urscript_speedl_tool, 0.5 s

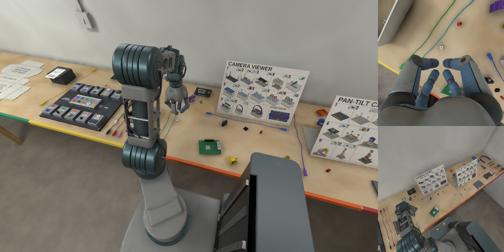R -59 600 609, 0 100 0, 96 0 -27, 20, tips 0 -20 157, 19 0 157, 0 20 157, -20 0 157. Base. Head -74 50. Camera 720, 0 77 64, 100 0 0

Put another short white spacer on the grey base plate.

speedl(in_tool([0.008, -0.007, 0.039, 0.00, 0.00, 0.51]), a=5)
rq_move(222)
set_thumb([0.000, 0.000, 0.000])
set_index([0.000, 0.000, 0.000])
set_middle([0.000, 0.000, 0.000])
set_ring([0.000, 0.000, 0.000])
set_base([0.000, 0.000, 0.000])
set_head([0.00, 0.00])
